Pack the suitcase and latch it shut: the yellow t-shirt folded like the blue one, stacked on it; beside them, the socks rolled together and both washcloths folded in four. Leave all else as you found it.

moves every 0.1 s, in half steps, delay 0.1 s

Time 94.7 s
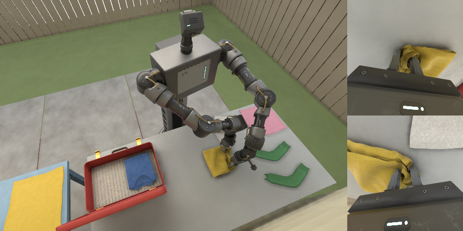C555 R586785373496597474574520564025e538696368 L594785345478597492408477468025e622683401

R495504495 L492504499
R497504495500500500493 L494504499502500500493
R497504495 L494506499
R497504495500500500494 L494506497500500500494
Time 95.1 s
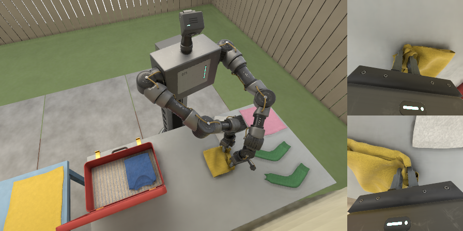C555 R585785372496597474574520564014e537696367 L593784345478597492408477468013e621683401

R495504495 L494504497
R495504495502500498495 L494504497
R495504493502500498495 L494506497
L494506497
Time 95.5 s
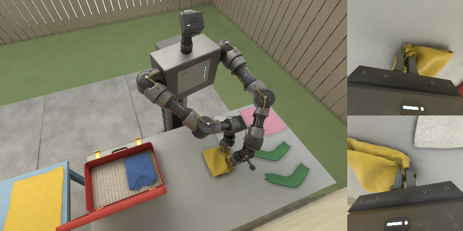C555 R584785371497597475574519564007e536696365 L592784345479597492408477468008e621683401

R497504495 L496504499
hold
R498506498
hold
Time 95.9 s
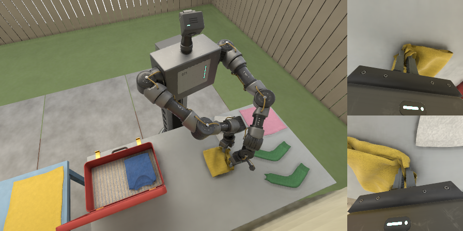C555 R584784371497597475574519564007e536696365 L591784345479597492408477468008e621683401

L498506500
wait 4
R496498497500498500500 L498500498
R493492497500496498500 L498494498502500498500
R491482496503492496500e484484468 L498484498503498496500
